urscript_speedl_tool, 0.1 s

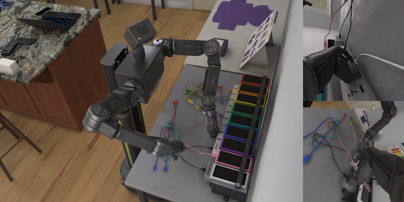R -4 1210 812, 31 94 -13, 40 -1 92, 16, tips 14 19 91, 14 59 92, 6 37 62, -8 34 55, -18 33 50. L 219 1350 1021, 52 83 -23, 45 -3 89, 8, tips 18 -25 91, 15 -53 92, 5 -38 53, -8 -36 47, -18 -35 43. Base. Camera 1370, -8 71 70, 99 11 0

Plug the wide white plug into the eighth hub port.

speedl(in_tool([0.004, 0.001, -0.004, 0.00, 0.00, 0.00]), a=5) # right
rq_move(204) # right
set_thumb([0.000, 0.000, 0.000]) # right
set_index([0.000, 0.000, 0.000]) # right
set_middle([0.000, 0.000, 0.000]) # right
set_ring([0.000, 0.000, 0.000]) # right
set_little([0.000, 0.000, 0.000]) # right
speedl(in_tool([0.041, -0.006, -0.026, 0.01, 0.04, -0.12]), a=5) # left
rq_move(206) # left
set_thumb([-0.023, 0.047, 0.000]) # left
set_index([-0.005, -0.055, -0.001]) # left
set_middle([0.000, 0.010, 0.039]) # left
set_ring([0.001, 0.000, 0.021]) # left
set_little([-0.004, 0.002, 0.031]) # left
set_base([0.000, 0.000, 0.00])
